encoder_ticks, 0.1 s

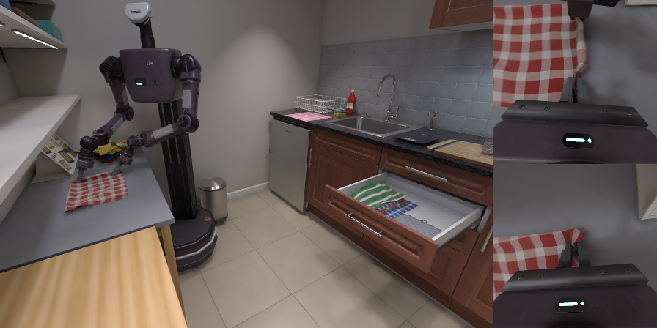R joints -27 12 0 104 18 -57 47, 368 -356 796, 34 -30 -89, -81 -58 -11, 11. L joints 21 3 -102 78 22 -46 31, 265 -221 797, 45 -49 -75, -81 -58 -10, 8. Torso joints 850. Base. Camera 1385 693 1356, -91 -12 -39, -13 99 -2
1737,2182,2046,3235,2249,1400,2578,11,2287,2078,888,2941,2296,1523,2403,8,850,0,0,2048

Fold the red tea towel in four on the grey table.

1735,2163,2067,3233,2215,1423,2589,6,2296,2071,866,2932,2327,1511,2386,8,849,0,0,2048
